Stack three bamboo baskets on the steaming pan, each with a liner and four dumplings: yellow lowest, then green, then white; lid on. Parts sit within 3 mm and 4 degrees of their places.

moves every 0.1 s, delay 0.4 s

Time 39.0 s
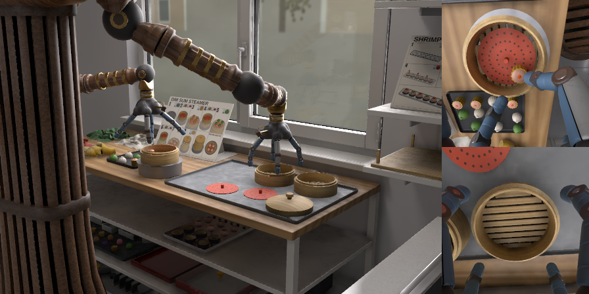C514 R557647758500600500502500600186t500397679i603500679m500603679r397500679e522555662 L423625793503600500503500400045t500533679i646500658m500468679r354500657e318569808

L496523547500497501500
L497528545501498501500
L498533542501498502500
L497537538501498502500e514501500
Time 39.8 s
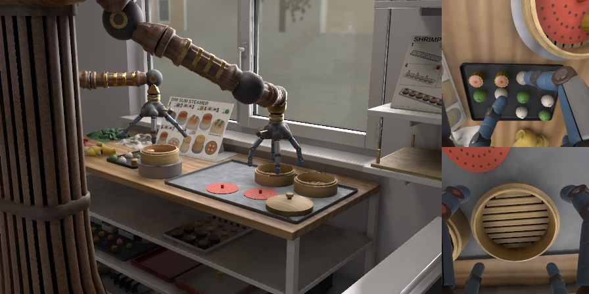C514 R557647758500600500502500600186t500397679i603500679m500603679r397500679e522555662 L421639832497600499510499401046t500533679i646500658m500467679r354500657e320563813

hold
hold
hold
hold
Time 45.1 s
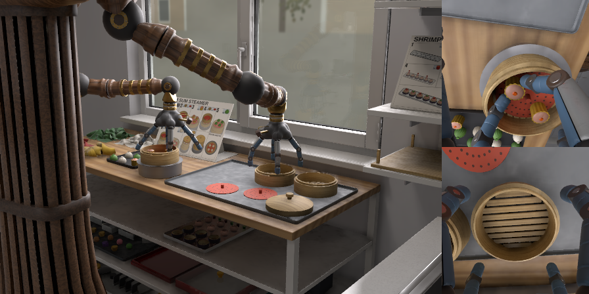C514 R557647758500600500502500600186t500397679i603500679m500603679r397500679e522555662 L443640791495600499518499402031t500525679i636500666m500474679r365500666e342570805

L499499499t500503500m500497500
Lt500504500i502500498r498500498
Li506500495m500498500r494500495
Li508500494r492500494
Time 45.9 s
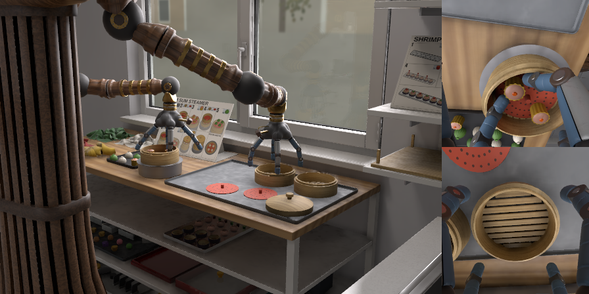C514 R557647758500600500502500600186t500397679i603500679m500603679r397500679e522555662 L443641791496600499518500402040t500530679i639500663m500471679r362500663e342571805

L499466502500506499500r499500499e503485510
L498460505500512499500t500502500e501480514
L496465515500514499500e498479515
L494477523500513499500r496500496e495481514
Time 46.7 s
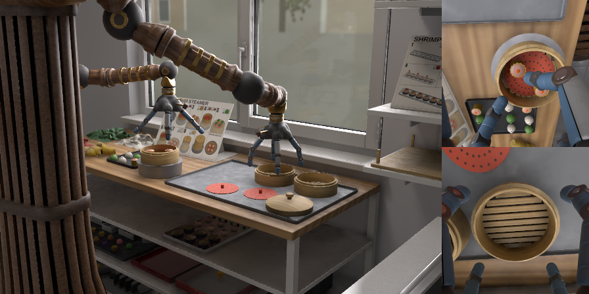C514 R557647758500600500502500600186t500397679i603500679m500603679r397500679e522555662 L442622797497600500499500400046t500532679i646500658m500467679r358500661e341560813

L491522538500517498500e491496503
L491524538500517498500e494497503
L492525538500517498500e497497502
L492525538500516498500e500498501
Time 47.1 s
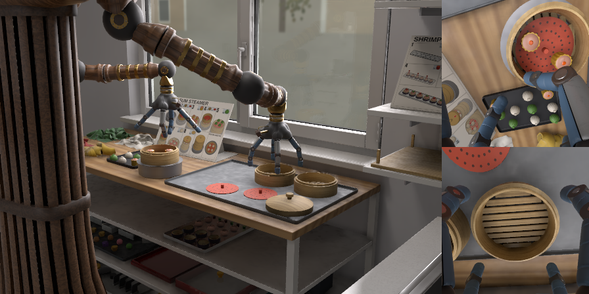C514 R557647758500600500502500600186t500397679i603500679m500603679r397500679e522555662 L439626812499600499477499403046t500532679i646500658m500467679r354500657e336557816

L491525537500516498500
L491525537500517498500
L491523537500517499500
L492521536500516499500
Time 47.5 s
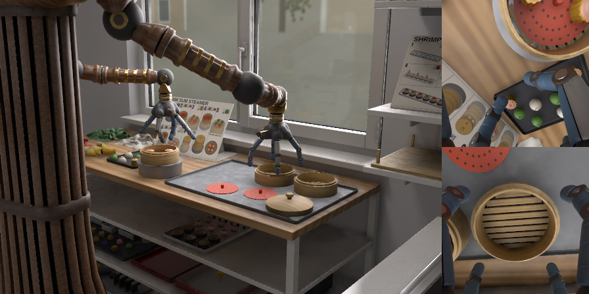C514 R557647758500600500502500600186t500397679i603500679m500603679r397500679e522555662 L436637829501600499453499412046t500532679i646500658m500467679r354500657e332555817

L493516531500513498500
L495510523500510499500
L496504512501505499500
hold
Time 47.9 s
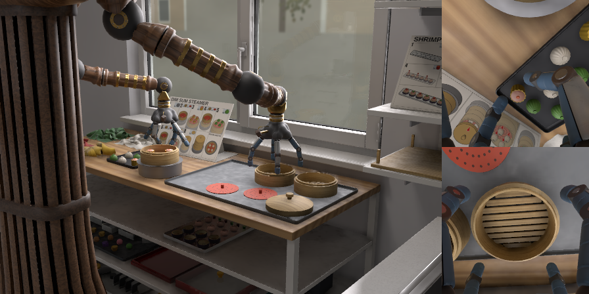C514 R557647758500600500502500600186t500397679i603500679m500603679r397500679e522555662 L433648846502600497432499427046t500532679i646500658m500467679r354500657e334555817

L498499499501500500500
hold
hold
L499504500e508499500
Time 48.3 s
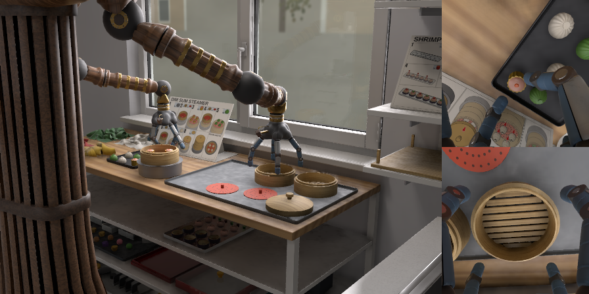C514 R557647758500600500502500600186t500397679i603500679m500603679r397500679e522555662 L432652854503600496424500435046t500532679i646500658m500467679r354500657e337554817

L500509500e510501498
L500512500e511504496
L499513499e510505495
L498510499
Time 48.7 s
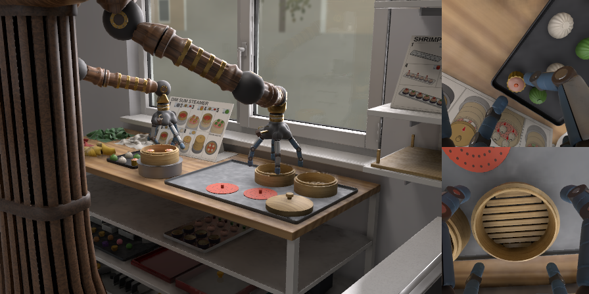C514 R557647758500600500502500600186t500397679i603500679m500603679r397500679e522555662 L432653854503600497424500436046t500532679i646500658m500467679r354500657e337554817

L498505499
hold
L499499500
L499499500
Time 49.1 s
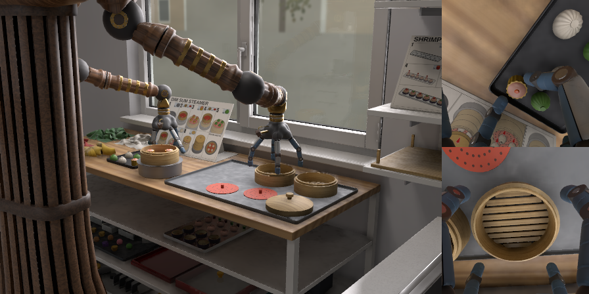C514 R557647758500600500502500600186t500397679i603500679m500603679r397500679e522555662 L432658854502600496424500436046t500532679i646500658m500467679r354500657e339555816

Lt500495500m500505500
hold
Lt500495500m500505500
Lt500495500m500505500
Lt500495500m500505500
Lt500497500m500502500
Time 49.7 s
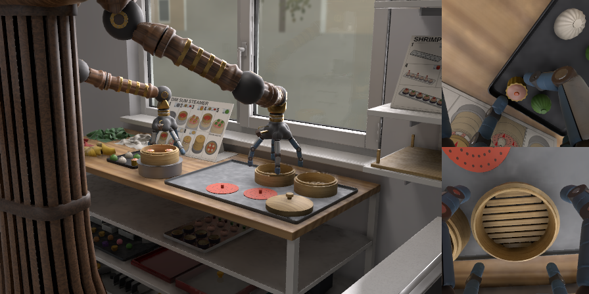C514 R557647758500600500502500600186t500397679i603500679m500603679r397500679e522555662 L432659854503600497424500436044t500532679i646500658m500468679r354500657e339556815

Lt500498499i498500502m500504498r503500502
Lt500498498i495500504r504500504
L499493499500501500500r506500505
L499482499500502500500r507500505
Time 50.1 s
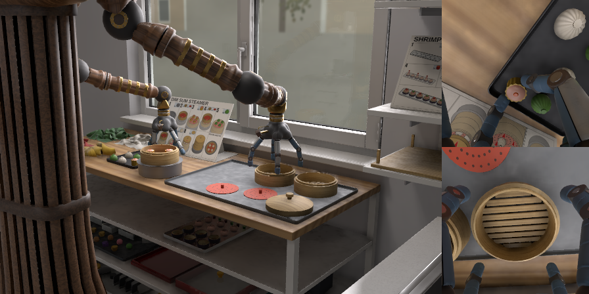C514 R557647758500600500502500600186t500397679i603500679m500603679r397500679e522555662 L432659854503600497424500436033t500526679i646500658m500473680r354500657e339556815

L498470493500506500500i495500504r505500504
L498461481500512500500r504500503e488485510
L499457470500515500500e487483511
L499459463499517500500e489485509
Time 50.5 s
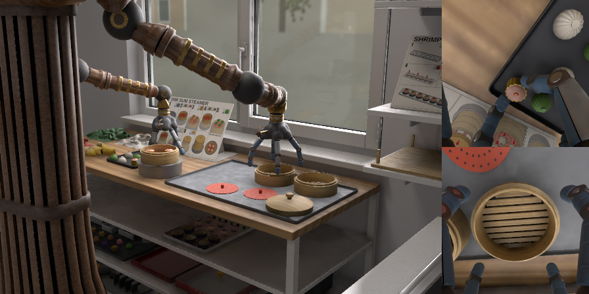C514 R557647758500600500502500600186t500397679i603500679m500603679r397500679e522555662 L432656854503600497423500437032t500525679i641500662m500474679r360500662e338555816

L499465457499517500500e492489506
L499469453499517501500e495490505
L498474451499517501500e498492504
L499480448499517501500e501495502
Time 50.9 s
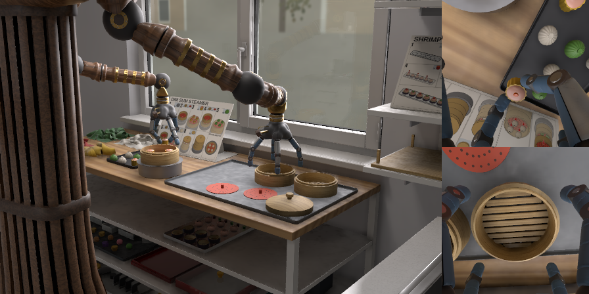C514 R557647758500600500502500600186t500397679i603500679m500603679r397500679e522555662 L432639843502600497411501454032t500525679i637500665m500474679r363500665e330548821

L499488446498517500500e505498500
L499497446498517500500
L499505453499515501500
L499511465499512501500
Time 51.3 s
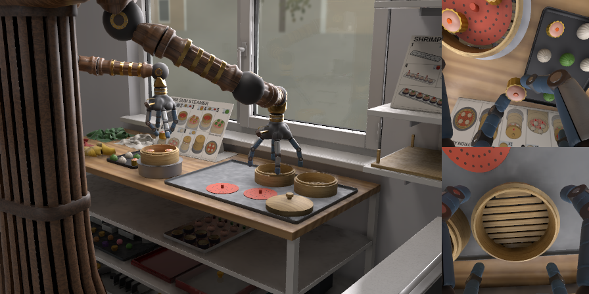C514 R557647758499600500502500600186t500397679i603500679m500603679r397500679e522555662 L432628825501600497403500475031t500525679i637500665m500474679r364500665e327545822

L499510479499507500500
L499505491
hold
L498499500
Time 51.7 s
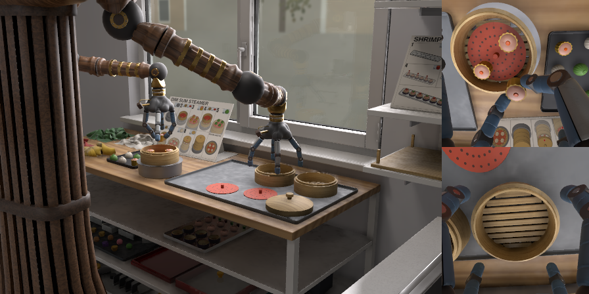C514 R557647758500600500502500600186t500397679i603500679m500603679r397500679e522555662 L432628804500600496400500498031t500525679i637500665m500474679r364500665e328546822

hold
hold
L499505500500501500500
L500511500
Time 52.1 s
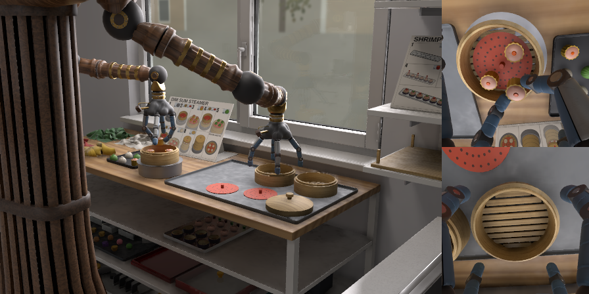C514 R557647758500600500502500600186t500397679i603500679m500603679r397500679e522555662 L432630800500600496400500502031t500525679i637500665m500474679r364500665e329548821

L500516500500501500500
L500518500e505506497
L499517499e504504498
L499512499e503504498
L499507499e502504498
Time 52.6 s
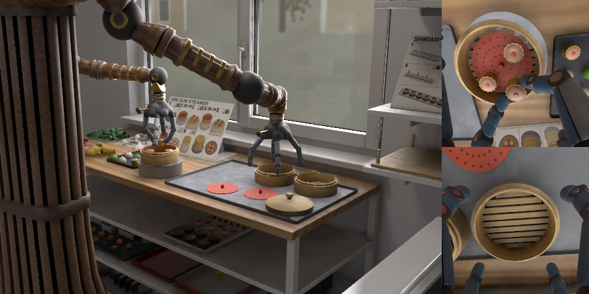C514 R557647758500600500502500600186t500397679i603500679m500603679r397500679e522555662 L432632800500600495400500503031t500525679i637500665m500474679r364500665e330549820

L498503500i499500500m500502499
L498501500t500499500m500501500
Lt500501500i501500500m500499500
Lt500502500m500498500
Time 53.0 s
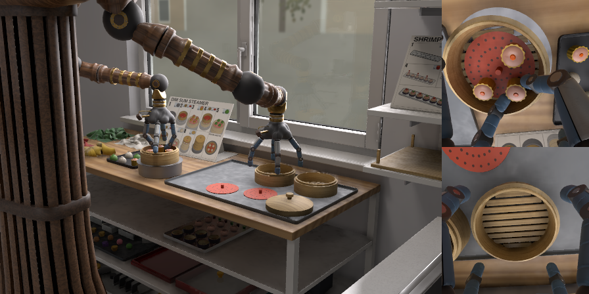C514 R557647758500600500502500600186t500397679i603500679m500603679r397500679e522555662 L432640800499600495400500503031t500525679i637500665m500474679r364500665e331551819

Lt500502500m500498500
Lt500503500m500497500
Lt500503500i503500497r498500498
Li505500496m500498500r494500496
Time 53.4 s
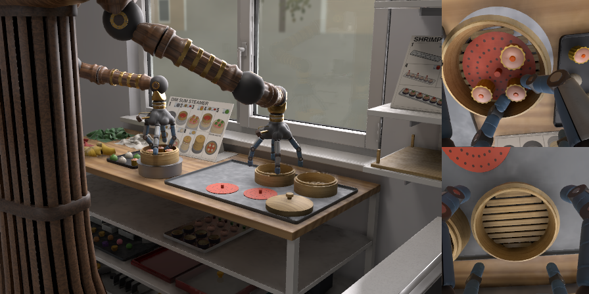C514 R557647758500600500502500600186t500397679i603500679m500603679r397500679e522555662 L432641800500600495400500503032t500525679i636500665m500474679r364500665e331552819

L499497500r493500494
L499490500m500499500r493500495
L498480499i505500496r496500496
L497468500501500500500i505500495
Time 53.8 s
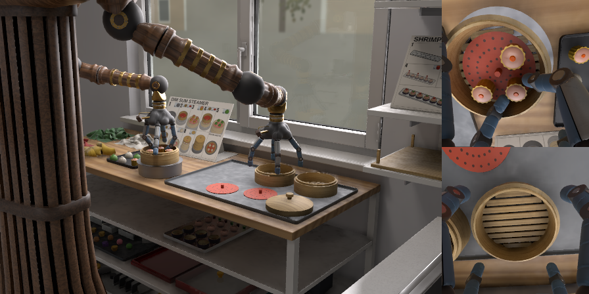C514 R557647758500600500502500600186t500397679i603500679m500603679r397500679e522555662 L432641800500600495400500503039t500530679i636500666m500471679r362500664e331552819

L494460501t500503500m500497500
L489465505501500500500i505500496r499500499e492482508
L483477508501500500500i503500497e487485507
L475494512501500500500i503500497e479493503
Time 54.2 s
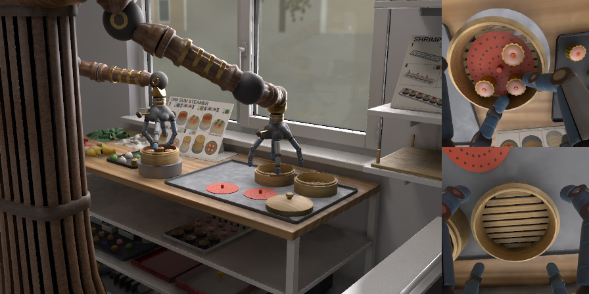C514 R557647758500600500502500600186t500397679i603500679m500603679r397500679e522555662 L432633800500600496400500503040t500530679i642500661m500470679r356500659e330549821

L469509516501500500500i505500496r499500500
L467521517502500500500i503500497
L467529516502500500500
L468533515502500500500i505500496
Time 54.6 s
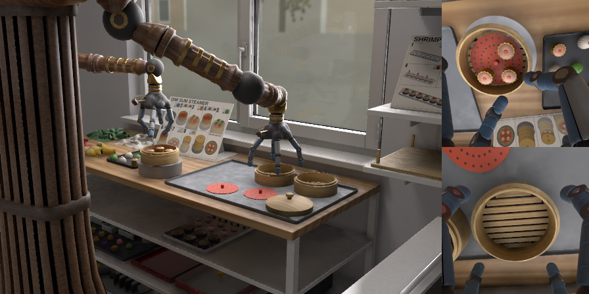C514 R557647758499600500502500600186t500397679i603500679m500603679r397500679e522555662 L425623804500600498400500503046t500533679i641500662m500467679r355500658e323543823

L470535515502500500500i505500496e477509493
L472536514502500500500e481509493
L475535513502500500500i503500497e484511492
L481529509502500500500e490510493
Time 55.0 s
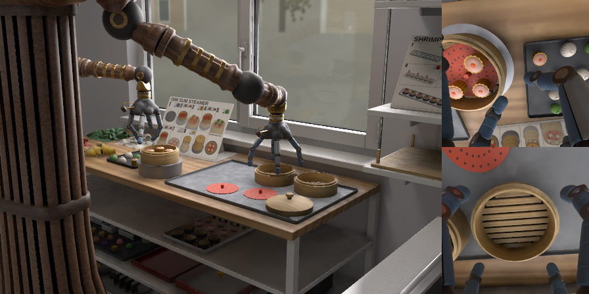C514 R557647758500600500502500600186t500397679i603500679m500603679r397500679e522555662 L412634811500600501400500503046t500533679i641500662m500467679r354500657e309547821

L487520506
L493510502501500500500
L497503500
hold
